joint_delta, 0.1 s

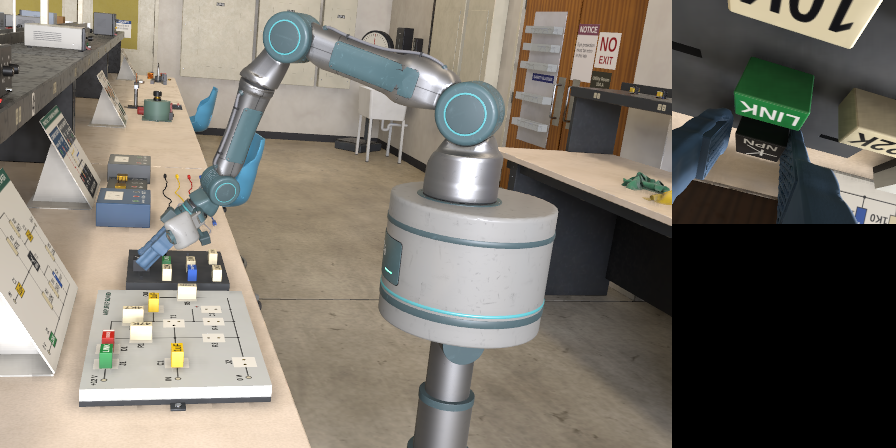R joints 27 69 93 -51 -27 22, 685 -232 47, 65 7 -75, -10 99 0, 44. Torso joints 422. Base. Camera 498 1468 597, -14 -96 -24, -99 12 9

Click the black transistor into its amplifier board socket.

R500499501499500502460 B500500500
